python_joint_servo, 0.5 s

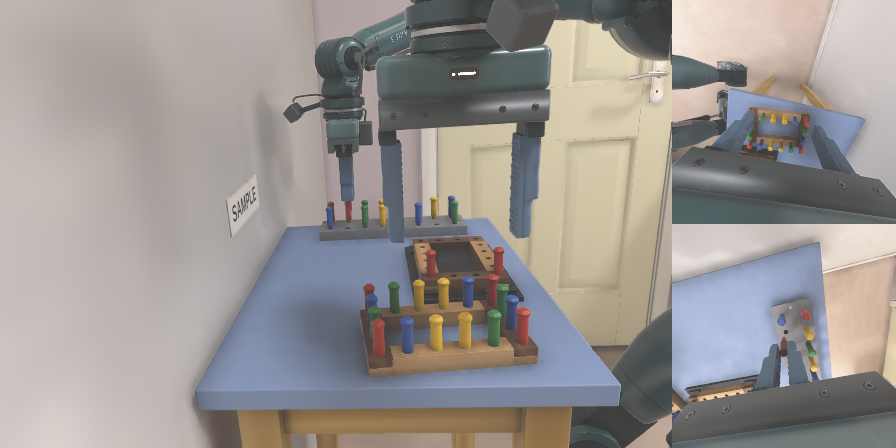R joints 99 46 -113 90 -83 73 -138, 508 -259 818, 0 0 -100, 0 -100 0, 11. L joints 103 46 -102 117 -83 84 -21, 399 168 891, 0 1 -100, 100 0 0, 80. Torso joints 306. Base. Camera 456 524 1001, 9 -95 -29, -99 -7 -7
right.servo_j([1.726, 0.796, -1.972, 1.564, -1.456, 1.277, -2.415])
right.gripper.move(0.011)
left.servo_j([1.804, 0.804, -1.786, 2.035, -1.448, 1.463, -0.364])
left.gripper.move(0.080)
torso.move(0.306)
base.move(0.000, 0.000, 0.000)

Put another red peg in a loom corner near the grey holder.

right.servo_j([1.787, 0.772, -2.012, 1.895, -1.514, 1.244, -2.066])
right.gripper.move(0.000)
left.servo_j([1.806, 0.804, -1.785, 2.035, -1.446, 1.465, -0.365])
torso.move(0.305)
